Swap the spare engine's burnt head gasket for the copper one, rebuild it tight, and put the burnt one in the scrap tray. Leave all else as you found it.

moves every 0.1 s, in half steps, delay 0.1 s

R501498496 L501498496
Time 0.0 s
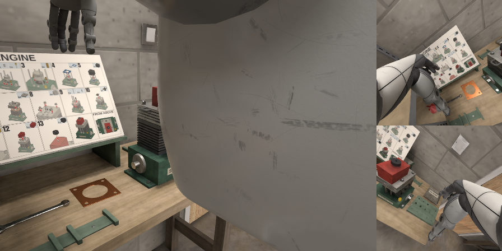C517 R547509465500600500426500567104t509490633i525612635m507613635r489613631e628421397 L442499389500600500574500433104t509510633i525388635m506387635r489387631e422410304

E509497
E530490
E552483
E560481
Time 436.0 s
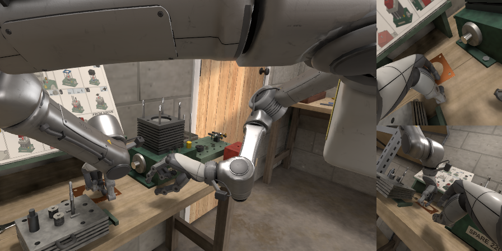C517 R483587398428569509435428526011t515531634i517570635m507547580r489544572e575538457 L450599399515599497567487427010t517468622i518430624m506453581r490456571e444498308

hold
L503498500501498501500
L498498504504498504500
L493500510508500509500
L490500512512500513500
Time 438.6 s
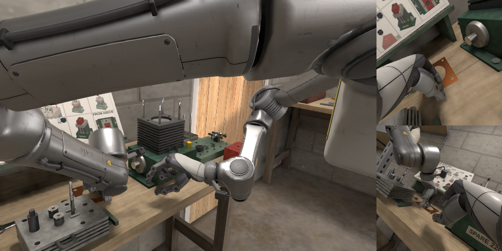C517 R483587398428569509435428526011t515531634i517570635m507547580r489544572e575538457 L446602403504600508568503427000t518461622i520441624m506453580r490456571e446508305

Lt501496501i500499500
hold
Lt501496501
Lt500501500i500501499
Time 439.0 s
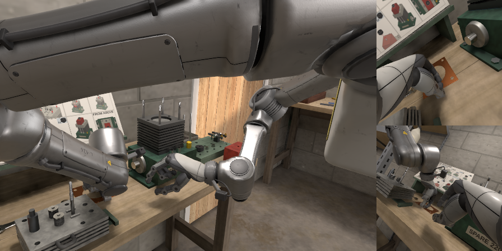C517 R483587398428569509435428526011t515531634i517570635m507547580r489544572e575538457 L446602403504600508568503427000t518457622i519440624m506453581r490456571e446508305

Lt500498499i500505498m500500498r500500499
Lt500497499i501506498m500500496r500500497
Li501506498
L504502496500502500500m500500497r500500497
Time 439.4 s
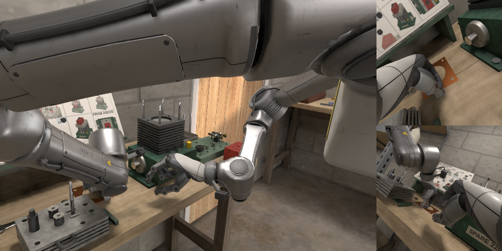C517 R483587398428569509435428526011t515531634i517570635m507547580r489544572e575538457 L446602403504600508568503427000t519455621i520442623m507453578r490456569e446508305

L506502497500504500500m500500497r500500497
L504502499500502500500m500500497r500500497
L504502499500498500500m500500497r500500497
Lm500500497r500499497
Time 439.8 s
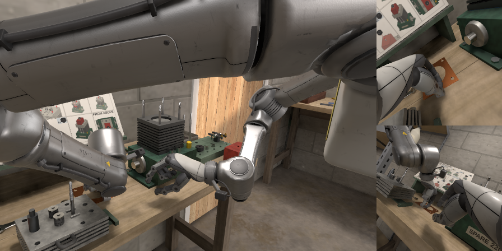C517 R483587398428569509435428526011t515531634i517570635m507547580r489544572e575538457 L446602403504600508567504426000t519455621i520442623m507453574r490456565e446508304

L504504499500498500500m500500497
Lm500499497r500499498
Lr499499499
hold
L504502499496500498500
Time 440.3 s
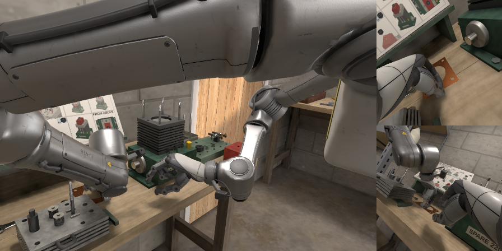C517 R483587398428569509435428526011t515531634i517570635m507547580r489544572e575538457 L446602403504600509568504427000t519455621i520442623m507452570r489455562e446508304

L503498500493500496500
L503496500493500493500
L503494500494500494500e495478518
L506492494494500497500t500497499
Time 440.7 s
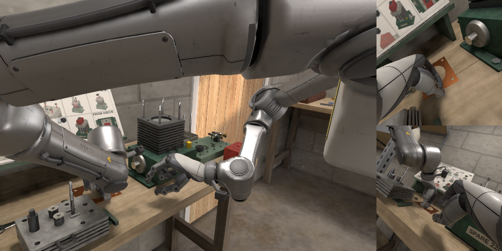C517 R483587398428569509435428526011t515531634i517570635m507547580r489544572e575538457 L446602403507600505568499427000t519455621i520442623m507452569r489455562e446506306

L510488490493500496500t500497499
L512488486493500493500t500497499
L513486488493500493500t500497499
L516486488490500493500t500497499
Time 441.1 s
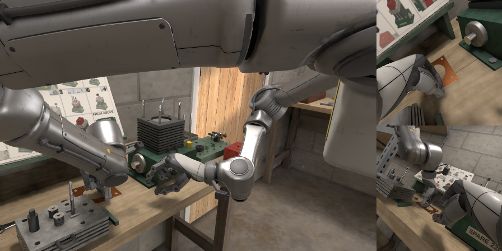C517 R483587398428569509435428526011t515531634i517570635m507547580r489544572e575538457 L448600401511599501568494427000t519455621i520443623m507452569r489455562e445501307

L516486488490502493500t500497499
L516486488490502493500t500498499
L513486488490500493500t500499500i500502499m500501501r500500501
L512488489493500493500t500499500m500501503r501500502
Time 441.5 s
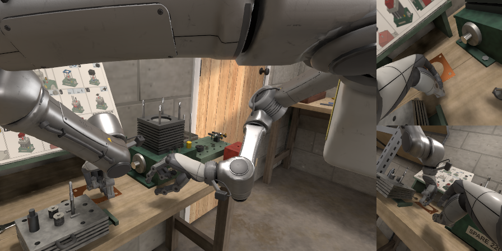C517 R483587398428569509435428526011t515531634i517570635m507547580r489544572e575538457 L451598398516599495567485427000t519455621i520443623m507452569r489455562e444496308

L509492492496500496500t500499500
L506494495m500500502r500501502
hold
L504498499m500500501
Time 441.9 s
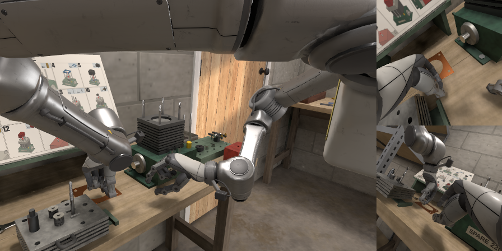C517 R483587398428569509435428526011t515531634i517570635m507547580r489544572e575538457 L452596396520598492566481428000t519456622i519442623m507453572r489455564e444493308

Lm500500501
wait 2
Lm500500501
L503498500500502500500t499503500i500498500m500500502r500500502
Lt498509500i499491500m500500505r500501505
L501498501500500500500t498512500i498489500m500500505r500501506
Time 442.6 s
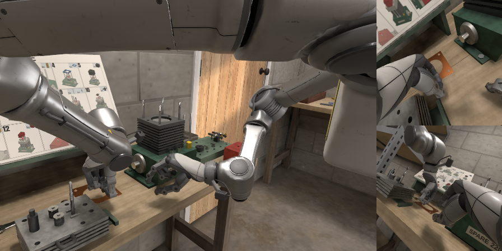C517 R483587398428569509435428526011t515531634i517570635m507547580r489544572e575538457 L453596396520598492566480427000t518457622i519441623m507453574r489456566e444493308

Lm500500505
L503498500i499496500
hold
hold
L497500506503498503500
